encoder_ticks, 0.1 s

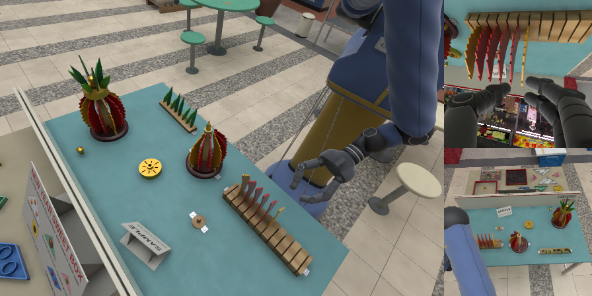R joints 114 -12 -134 116 -82 -30 143, 745 26 240, 77 -27 -58, 26 96 -11, 24, tips 0 -24 176, 15 22 178, -15 22 178. Torso joints 795. Base. Camera 1217 13 813, -55 -36 -76, -67 74 13
3350,1911,518,3371,1115,1703,3679,24,0,-24,176,15,22,178,-15,22,178,795,0,0,2048

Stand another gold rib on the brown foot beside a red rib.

3317,1888,473,3336,1148,1686,3679,24,0,-24,176,15,22,178,-15,22,178,795,0,0,2048
